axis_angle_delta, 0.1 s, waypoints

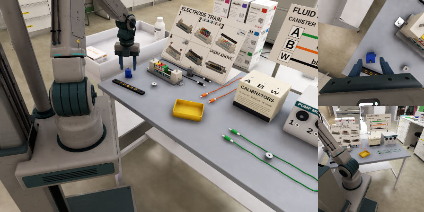R 275 408 59, 0 0 -100, 96 -29 0, 52. Base. Camera 162 -617 637, 20 75 -62, 97 -23 4

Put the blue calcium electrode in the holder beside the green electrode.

position: 0.0 0.0 -2.0; rotation: 0.85 0.09 -0.52 0.1
base: 0.0 0.0 0.0
